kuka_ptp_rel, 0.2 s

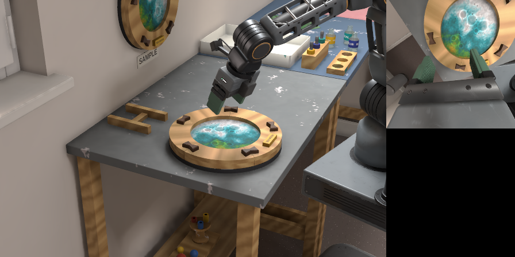R joints -63 7 104 -25 61 76, 318 354 165, 40 -1 -92, -4 -100 0, 75. Torso joints 374. Base. Camera -475 1318 749, 60 -64 -47, -73 -68 -1

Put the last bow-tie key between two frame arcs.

PTP_REL {A1 -0.08, A2 -0.47, A3 0.46, A4 0.00, A5 0.06, A6 0.06}
GRIP(94.0)
